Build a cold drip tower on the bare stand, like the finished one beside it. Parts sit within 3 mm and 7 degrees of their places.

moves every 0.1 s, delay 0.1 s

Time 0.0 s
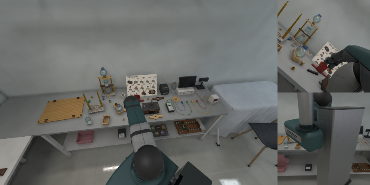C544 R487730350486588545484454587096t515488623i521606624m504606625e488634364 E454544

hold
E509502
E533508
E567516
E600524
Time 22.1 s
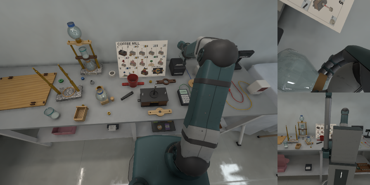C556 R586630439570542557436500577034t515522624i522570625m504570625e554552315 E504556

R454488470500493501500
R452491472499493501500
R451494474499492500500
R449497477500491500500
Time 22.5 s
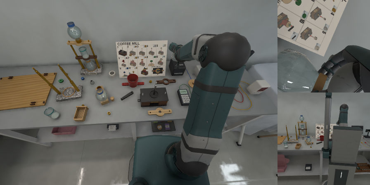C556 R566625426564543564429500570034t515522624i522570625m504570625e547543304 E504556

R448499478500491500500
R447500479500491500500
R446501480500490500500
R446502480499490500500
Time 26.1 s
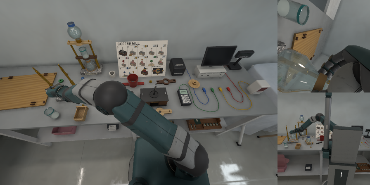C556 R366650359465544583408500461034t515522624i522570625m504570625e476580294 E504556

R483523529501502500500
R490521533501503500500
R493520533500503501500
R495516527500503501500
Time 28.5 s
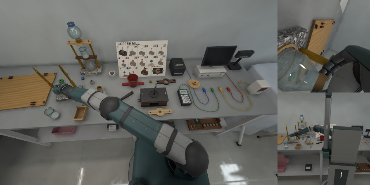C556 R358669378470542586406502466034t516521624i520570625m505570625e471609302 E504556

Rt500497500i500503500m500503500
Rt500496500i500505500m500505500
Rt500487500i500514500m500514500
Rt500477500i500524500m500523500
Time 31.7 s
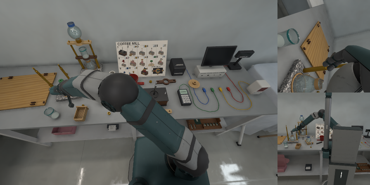C556 R386649349488588545401485504089t516495624i521599625m504599626e488560290 E504556

R521501501485513500500
R520501501486513500500
R520501500486513500500
R520501501486514500500
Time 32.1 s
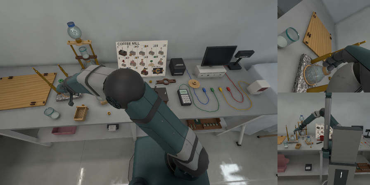C556 R395650348495596527404488526089t516495624i521599625m504599626e491557291 E504556

R521501501486514500500
R521501501487514499500
R520501501488513499500
R517501501490513500500
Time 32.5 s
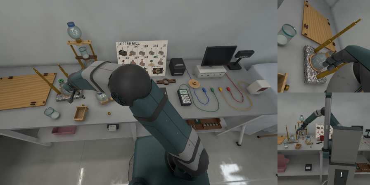C556 R404650348500600509412496547089t516495624i521599625m504599626e495554291 E504556

R513501500492510500500
R509501500494507499500
R505500501
R502500501499501500500
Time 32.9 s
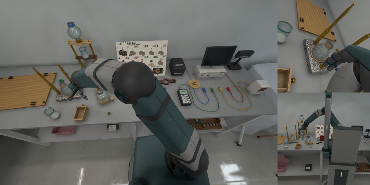C556 R408651347500600500417500556089t516495624i521599625m504599626e496553291 E504556

hold
hold
B500500499
B500500495
B499500488
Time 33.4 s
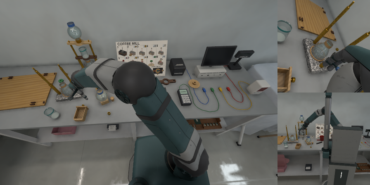C556 R408651347500600500417500557089t516495624i521599625m504599626e497553291 E504556

B498500481
B497500474
R501500500 B497500467
R501500501 B497500460
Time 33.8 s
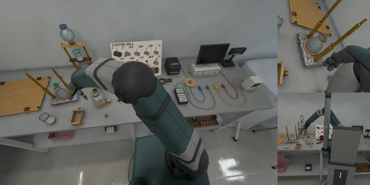C556 R408651347500600500417500556089t516495624i521599625m504599626e497553291 E504556

B496500455
B495500449
B495500443
R501499500 B495500438
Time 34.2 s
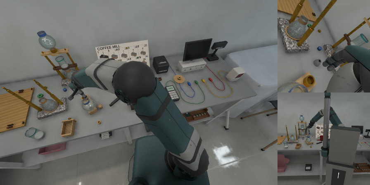C556 R408651348500600500418500557089t516495624i521599625m504599626e497553292 E504556

B494500434
R501500501 B494500429
B493500425
B493501422
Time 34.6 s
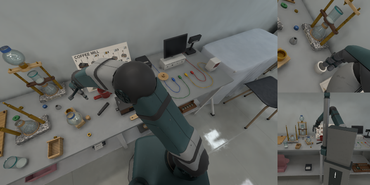C556 R408651348500600500418500557089t516495624i521599625m504599626e497553292 E504556

B493501419
B493501416
B492501415
R501500500500500500500 B492501414
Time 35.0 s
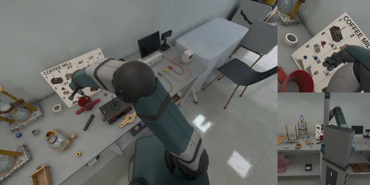C556 R408651348500600500418500557089t516495624i521599625m504599626e497553291 E504556

B492501414
B492501414
B492501415
B493501416
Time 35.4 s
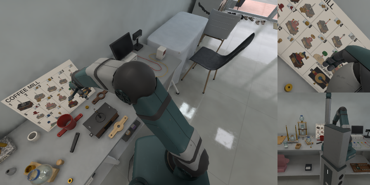C556 R408651348500600500418500557089t516495624i521599625m504599626e497553291 E504556

B493501418
B493501420
B493501423
B494501426
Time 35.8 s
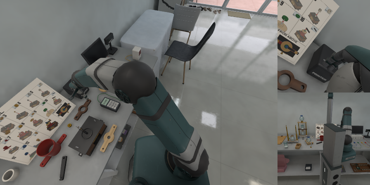C556 R408651348500600500418500557089t516495624i521599625m504599626e497553292 E504556

B494501430
B494501435
R500499500 B495501440
R500499499 B495501445
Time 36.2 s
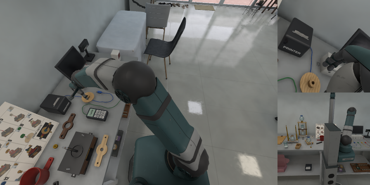C556 R408651348500600500418500557089t516495624i521599625m504599626e496553291 E504556

R500500500 B496500450
B496500456
B497500462
R500500500 B497500468
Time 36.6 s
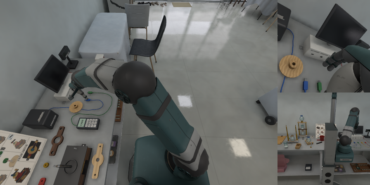C556 R408651348500600500418500557089t516495624i521599625m504599626e497553291 E504556

B498500475
B499500482
R499500499 B499500489
hold
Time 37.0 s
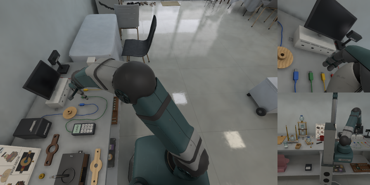C556 R408651347500600500418500557089t516495624i521599625m504599626e496553291 E504556

B492500503
B480500509
B466500515
B455499522
